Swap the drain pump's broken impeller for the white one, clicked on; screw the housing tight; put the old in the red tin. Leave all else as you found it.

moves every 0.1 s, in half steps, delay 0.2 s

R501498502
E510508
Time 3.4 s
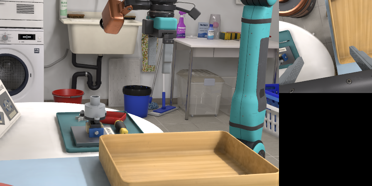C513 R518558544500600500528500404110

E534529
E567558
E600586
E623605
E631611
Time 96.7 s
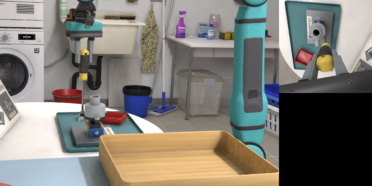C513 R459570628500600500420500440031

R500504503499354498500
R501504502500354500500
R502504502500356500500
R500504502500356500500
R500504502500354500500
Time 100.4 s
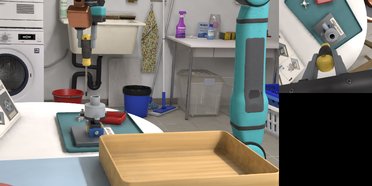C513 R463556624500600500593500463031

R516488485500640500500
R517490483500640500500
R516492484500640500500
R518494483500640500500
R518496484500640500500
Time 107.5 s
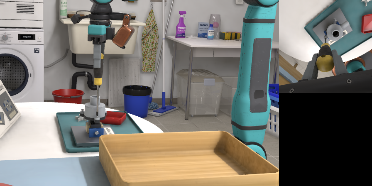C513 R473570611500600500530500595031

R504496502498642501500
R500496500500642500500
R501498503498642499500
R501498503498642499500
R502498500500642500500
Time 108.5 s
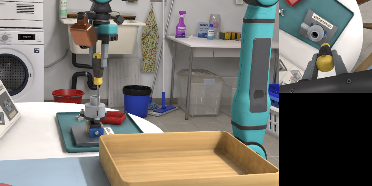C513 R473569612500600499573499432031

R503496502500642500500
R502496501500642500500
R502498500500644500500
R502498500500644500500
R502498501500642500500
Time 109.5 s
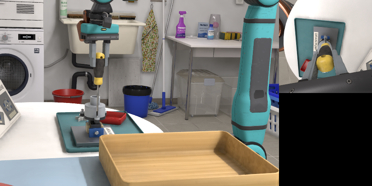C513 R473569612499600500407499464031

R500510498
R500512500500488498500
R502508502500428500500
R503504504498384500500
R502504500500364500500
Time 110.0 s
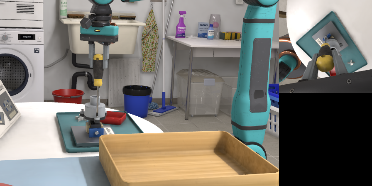C513 R473571611500600500401500511031

R502504500500358500500
R502504501500356500500
R502504501500354500500
R503504500500354500500
R503504500500354500500
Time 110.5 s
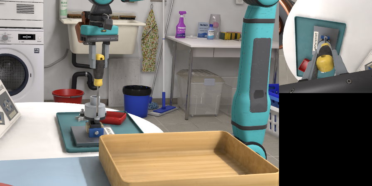C513 R473570612500600500425500434031

R503504501500354500500
R499504504498356499500
R498504504498356498500
R502504500500356500500
R503504499500354500500
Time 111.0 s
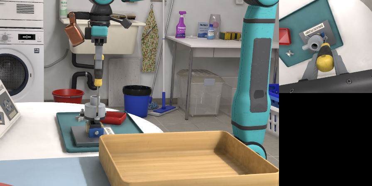C513 R473570612500600500517500401031

R503504502499354502500
R503504500500354500500
R503504501500354500500
R503506501500354500500
R502506502500356500500
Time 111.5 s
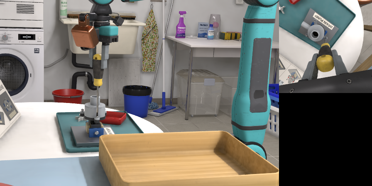C513 R473570612500600500592500462031

R502506502500356500500
R502506500500356500500
R502506496503354499500
R500506500501354498500
R501506501500354500500
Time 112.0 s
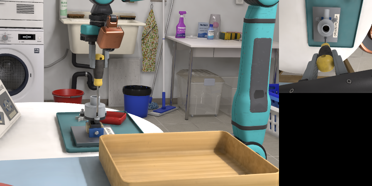C513 R473570612499600499575501566031

R503500501500384500500
R503492501500428500500
R502488498502494500500
R502488502500560500500
R502492502500608500500
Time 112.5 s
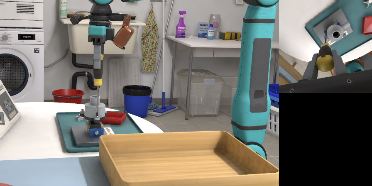C513 R473570611500600500507500600031

R502496502500632500500
R502498499500640500500
R504496502498642501500
R504496502498642501500
R503496502499642502500
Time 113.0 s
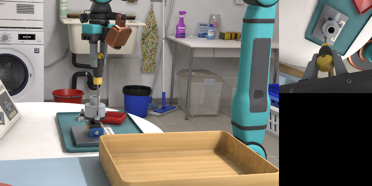C513 R473569611500600500573500568031

R500498500500644500500
R500498500500644500500
R502498500500644500500
R502496502500642500500
R503496501500642500500
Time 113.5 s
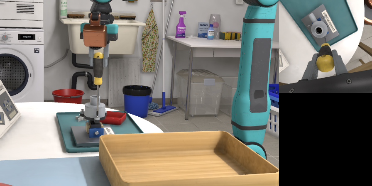C513 R473569612500600500599500484031

R501496502500642500500
R501498501500642500500
R502498501500644500500
R504498502500644500500
R504498501500644500500
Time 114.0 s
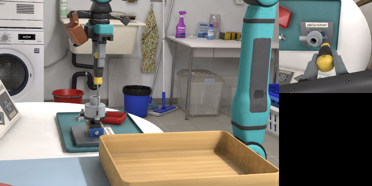C513 R473569612500600500539500408031

R504498502500642500500
R502496502500642500500
R501496497502642499500
R500496497502642499500
R500498497501642499500
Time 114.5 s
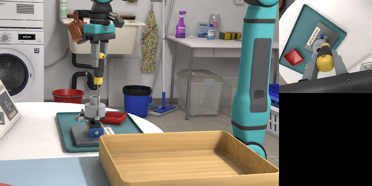C513 R473569612500600499442499418031

R503498499500644500500
R504498501500624500500
R504498501500580500500
R502498500500538500500
R502498500
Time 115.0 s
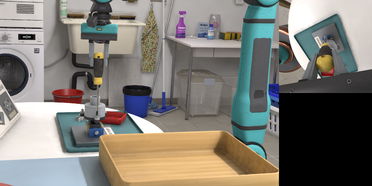C513 R473569612500600500401500511031

hold
hold
R502504500
R502510500500494500500
R500512500500456500500
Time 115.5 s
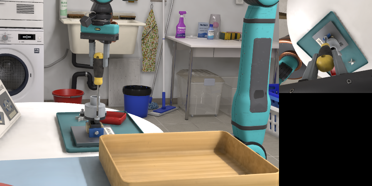C513 R473569611500600500402500521031

R502506502500412500500
R502504502500378500500
R502504502500362500500
R502504500500358500500
R502504501500356500500
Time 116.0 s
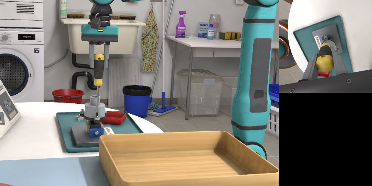C513 R473570612500600500403500474031

R502504501500356500500
R501504501500356500500
R503504501500356500500
R503504501500356500500
R502504500500356500500
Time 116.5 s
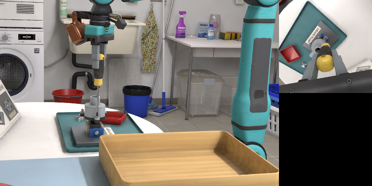C513 R473570612500600500471500404031

R502504500500356500500
R498504502498356498500
R501504503498356499500
R500504503498356499500
R503504500500356500500
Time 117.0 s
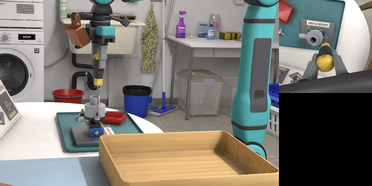C513 R473570612500600500573500431031

R502504499500356500500
R503504501500356500500
R502506500500356500500
R502506500500356500500
R502506499502356501500
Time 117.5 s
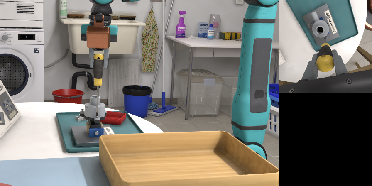C513 R473570612499600499597501525031

R500506500501356498500
R502506501500356500500
R501504502500358500500
R503498501500392500500
R502490499
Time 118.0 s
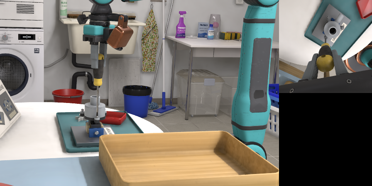C513 R473570612500600499539501592031

R502488498502510500500
R502488502500572500500
R502492502500616500500
R502496500500634500500
R502498499500640500500
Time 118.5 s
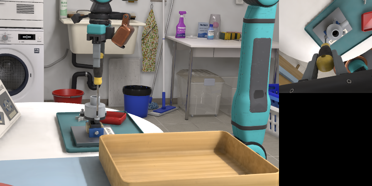C513 R473569611500600500527500596031

R502498499500642500500
R504498502499642501500
R503496502499642502500
R500496500500642500500
R501496504498642500500
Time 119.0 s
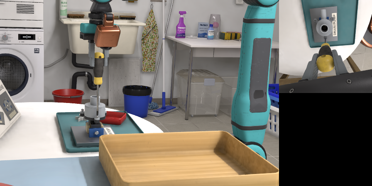C513 R473569611500600500595500530031

R502498504498644500500
R502498502500644500500
R503498501500644500500
R503498500500642500500
R501498501500642500500
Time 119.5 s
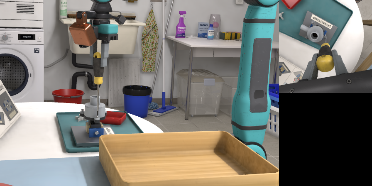C513 R473569612500600499576500435031

R503496502500642500500
R502496501500642500500
R504498501500642500500
R502498498502642500500
R501498498502644500500
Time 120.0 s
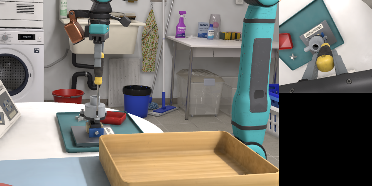C513 R473569612500600499475499403031

R502498499500644500500
R502496499500644500500
R503496500500642500500
R503496499500642500500
R503502499500614500500
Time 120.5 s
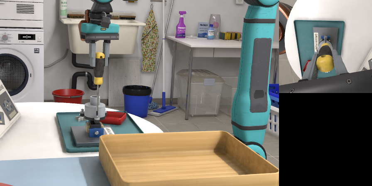C513 R473569612499600500405499470031

R504510502498570500500
R500512500500504498500
R498508502500438498500
R502504502500390500500
R502504500500366500500
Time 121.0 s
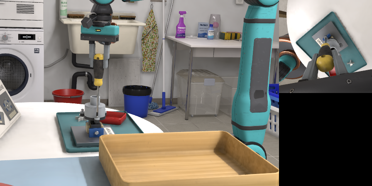C513 R473570612500600500400500508031

R504504500500358502500
R502504501500356500500
R502504501500356500500
R502504501500356500500
R503504500500356500500
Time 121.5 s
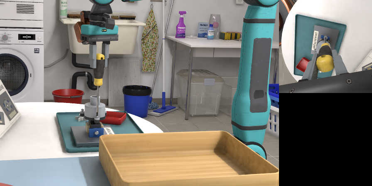C513 R473570612500600500429500429031

R503504501500354500500
R502504501500354500500
R500504500500354498500
R500504500500356498500
R501504498501356498500
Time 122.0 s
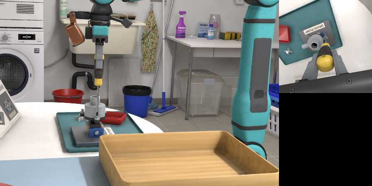C513 R473570612499600500533500405031

R501504503498356499500
R501504501499354499500
R501504502499354498500
R503504501500354500500
R502504500500354500500
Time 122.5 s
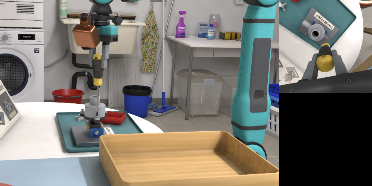C513 R473570612500600500595500468031

R502504500500356500500
R502506500500356500500
R502506501500356500500
R502506501500354500500
R501506501500354500500
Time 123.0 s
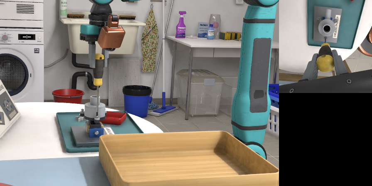C513 R473570612500600499571501571031

R501506502500376500500
R503506501500418500500
hold
hold
hold
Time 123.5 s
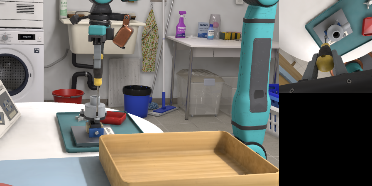C513 R473570612500600499505501600031

hold
R502496502
R502488498502506500500
R502488498502544500500
R502488498502588500500
R502494502500622500500
